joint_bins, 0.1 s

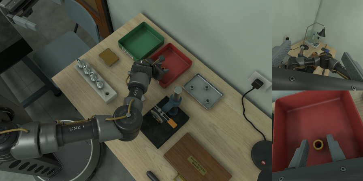R joints 75 34 -93 76 -36 -36 -64, 751 -271 33, 70 -1 -71, -1 -100 0, 40. L joints 100 15 -45 129 -63 -27 -41, 406 -97 556, 37 -93 -7, -92 -37 10, 110. Torso joints 805. Camera 305 -660 1063, 23 34 -91, 75 -66 -6

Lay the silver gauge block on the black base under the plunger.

132 131 132 136 117 126 135 99 128 128 128 128 128 128 128 255 128
